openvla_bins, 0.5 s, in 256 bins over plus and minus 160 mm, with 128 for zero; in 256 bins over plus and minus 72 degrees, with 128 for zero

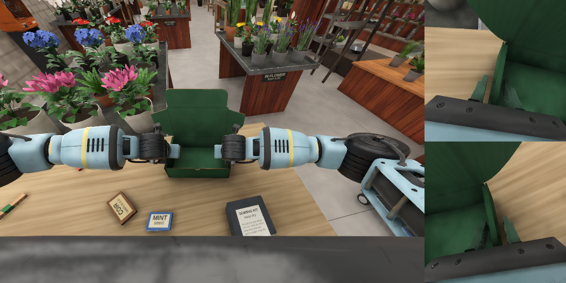R 66 56 617, 2 18 98, 100 1 -2, 33. L -175 54 615, 0 18 98, 100 1 0, 33. Base. Head 0 50. Camera 549, 0 -64 -77

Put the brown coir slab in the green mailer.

129 117 109 115 127 129 78 127 116 110 116 128 127 76 128 128 128 128 128
